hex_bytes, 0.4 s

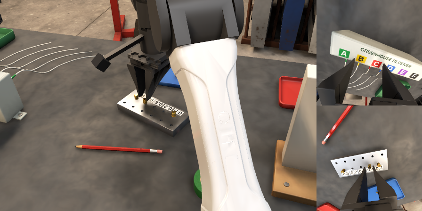R -53 399 536, 0 100 -1, -78 0 62, 20. L -442 327 581, -2 100 3, -99 -2 17, 75. Camera 443, -4 63 78, 100 6 0

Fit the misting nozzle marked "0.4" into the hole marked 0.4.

8AA72457A7EE7F27FC56E800800800800800800000
